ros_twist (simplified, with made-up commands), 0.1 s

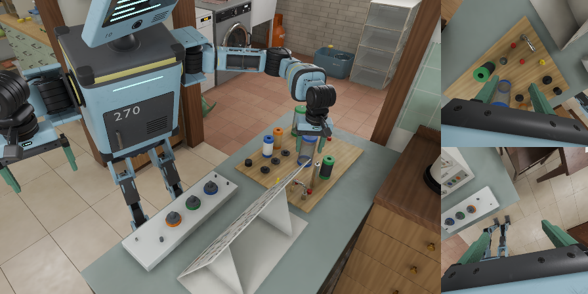R 391 -331 1183, 0 0 -100, 0 -100 0, 110. L 518 437 982, -1 0 -100, -64 -77 1, 65. Base. Camera 1023 -263 1650, -65 42 -63, 56 83 -2

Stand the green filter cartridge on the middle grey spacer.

right_twist: {linear: {x: 0.000, y: 0.000, z: 0.000}, angular: {x: 0.00, y: 0.00, z: 0.00}}
right_gripper: {position: 0.110}
left_twist: {linear: {x: 0.085, y: 0.208, z: -0.038}, angular: {x: -0.01, y: -0.02, z: 0.00}}
left_gripper: {position: 0.065}
cmd_vel: {linear: {x: 0.000, y: 0.000}, angular: {z: 0.00}}
